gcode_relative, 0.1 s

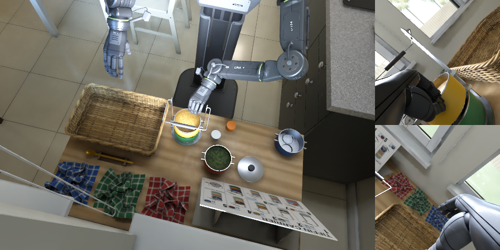R 500 -272 397, 0 0 -100, 100 0 0, 81, tips 13 -10 103, 18 89 104, 3 90 105, -11 90 102, -24 88 86. L 460 -35 111, 45 -10 -89, -81 38 -45, 0, tips 13 -35 103, 17 -46 105, 3 -43 105, -10 -46 102, -22 -47 91. Base. Camera 976 18 1069, -42 -5 -91, -22 97 4

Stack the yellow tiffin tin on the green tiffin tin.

T2 G91 G1 X-0.1 Y0.0 Z-2.2
